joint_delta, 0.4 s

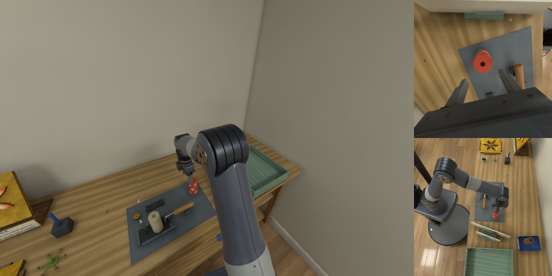R joints -14 38 76 0 66 -93, 539 118 957, 0 0 -100, -96 -29 0, 72. Torso joints 483. Base. Camera 28 133 1529, 81 -20 -55, -23 -97 0

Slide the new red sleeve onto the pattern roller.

R530493512499495470500 B500500500
